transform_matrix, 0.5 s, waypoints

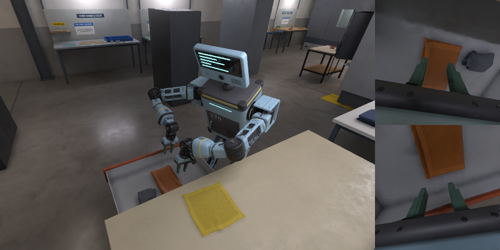R 393 -248 807, 17 -6 -98, 93 -31 18, 41. L 461 -51 804, 17 -6 -98, 94 -30 18, 39. Base. Camera 1133 576 1756, -63 -55 -54, -67 75 2
right matrix: 0.319 0.932 0.172 0.393 0.948 -0.312 -0.062 -0.248 -0.005 0.183 -0.983 0.807; gripper: 0.041
left matrix: 0.302 0.937 0.175 0.461 0.953 -0.296 -0.056 -0.051 -0.001 0.184 -0.983 0.804; gripper: 0.039
base: 0.000 0.000 0.000

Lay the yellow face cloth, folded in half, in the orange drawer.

right matrix: 0.310 0.948 0.069 0.425 0.951 -0.310 -0.006 -0.179 0.016 0.068 -0.998 0.908
left matrix: 0.303 0.951 0.063 0.488 0.953 -0.302 -0.020 0.019 0.000 0.066 -0.998 0.905
